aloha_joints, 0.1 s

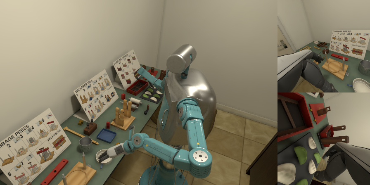R joints 3 30 47 78 -29 -114 48, 100 -653 86, -48 32 -81, -55 -84 -1, 30, tips 15 16 124, 15 78 125, 6 43 75. L joints 15 90 -21 128 50 -47 94, 448 346 276, 25 -44 -87, -87 -49 0, 96, tips 15 12 123, 21 -106 124, 4 -106 125. Torso joints 403. Base. Camera 385 1071 1175, -6 -82 -56, -100 3 7
[0.263, 1.566, -0.370, 2.242, 0.867, -0.828, 1.647, 1.00, 0.015, 0.012, 0.123, 0.021, -0.106, 0.124, 0.004, -0.106, 0.125, 0.052, 0.523, 0.824, 1.364, -0.503, -1.995, 0.835, 0.31, 0.015, 0.016, 0.124, 0.015, 0.078, 0.125, 0.006, 0.043, 0.075, 0.403, 0.000, 0.000, 0.000]

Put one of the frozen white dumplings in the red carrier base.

[0.263, 1.569, -0.369, 2.243, 0.870, -0.827, 1.647, 1.00, 0.015, 0.012, 0.123, 0.021, -0.106, 0.124, 0.004, -0.106, 0.125, 0.056, 0.430, 0.940, 1.355, -0.631, -1.938, 0.788, 0.31, 0.015, 0.015, 0.124, 0.015, 0.078, 0.125, 0.006, 0.044, 0.075, 0.402, 0.000, 0.000, 0.000]
